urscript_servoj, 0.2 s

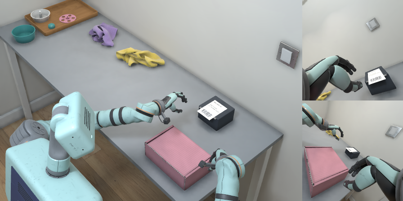R joints 53 51 -11 103 101 -89 44, 579 -179 924, -7 39 -92, 88 45 13, 21, tips 13 22 104, 18 56 106, 3 56 105. L joints 62 33 -34 96 15 -77 99, 715 111 929, 66 -19 -73, -74 -29 -60, 31, tips 13 -18 104, 18 -61 106, 3 -61 105. Torso joints 150. Base. Camera -198 -750 2070, 49 57 -67, 76 -66 0
servoj([0.9230, 0.8852, -0.1984, 1.7990, 1.7617, -1.5503, 0.7702]) # right
rq_move(187) # right
set_thumb([0.013, 0.022, 0.104]) # right
set_index([0.018, 0.056, 0.106]) # right
set_middle([0.003, 0.056, 0.105]) # right
servoj([1.0866, 0.5673, -0.5921, 1.6743, 0.2561, -1.3370, 1.7194]) # left
rq_move(158) # left
set_thumb([0.013, -0.018, 0.104]) # left
set_index([0.018, -0.061, 0.106]) # left
set_middle([0.003, -0.061, 0.105]) # left
set_torso([0.150])
set_base([0.000, 0.000, 0.0000])

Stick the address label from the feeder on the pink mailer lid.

servoj([0.9212, 0.8835, -0.1995, 1.7989, 1.7594, -1.5494, 0.7697]) # right
rq_move(186) # right
set_thumb([0.013, 0.022, 0.105]) # right
servoj([1.1922, 0.5627, -0.6976, 1.5195, 0.2655, -1.2452, 1.6067]) # left
set_base([0.000, 0.000, 0.0002])
